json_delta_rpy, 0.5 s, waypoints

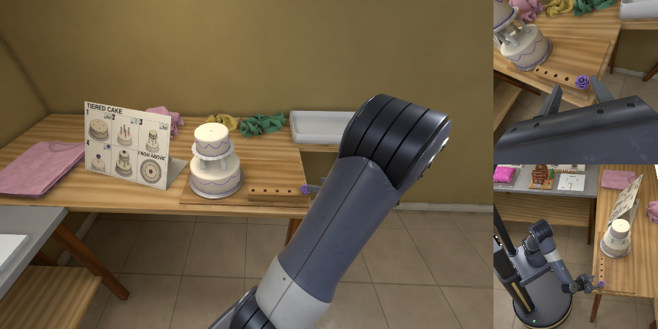R 250 -421 141, 81 -7 -58, -12 -99 -5, 58. Base. Camera 4 98 693, 57 -48 -66, -64 -77 0

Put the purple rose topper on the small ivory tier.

{"arm": {"position": {"x": 23.3, "y": -8.8, "z": -42.7}, "rotation": {"roll": -2.5, "pitch": 0.5, "yaw": -0.3}}, "base": {"forward": -0.1, "left": 0.1, "turn_left": 0.0}}
